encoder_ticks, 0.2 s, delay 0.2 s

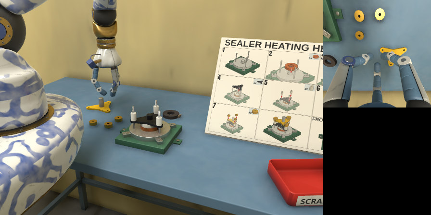R joints 28 45 43 113 -46 41 -16, 478 47 84, -1 0 -100, 49 87 0, 21, tips 0 -18 146, 16 9 146, -16 10 146. Torso joints 584. Base. Camera -280 -458 404, 85 35 -39, 38 -92 0
2363,2559,2536,3338,1520,2518,1864,21,0,-18,146,16,9,146,-16,10,146,584,0,0,2048

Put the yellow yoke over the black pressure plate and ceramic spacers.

2250,2620,2515,3237,1521,2547,1912,21,0,-18,146,16,9,146,-15,9,146,584,0,0,2048
